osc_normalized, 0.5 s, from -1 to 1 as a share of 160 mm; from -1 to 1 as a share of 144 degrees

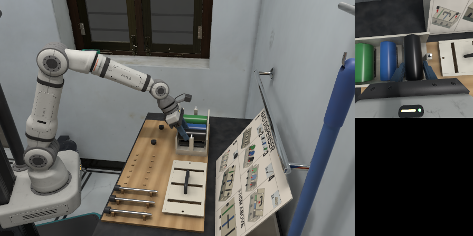R 636 -105 919, 45 -20 -87, -40 -92 0, 47. Base. Camera 337 -988 1551, 24 82 -51, 96 -28 0

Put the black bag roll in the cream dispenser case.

[0.003, 0.001, -0.128, 0.000, 0.000, 0.000, 0.30, 0.000, 0.000, 0.000]
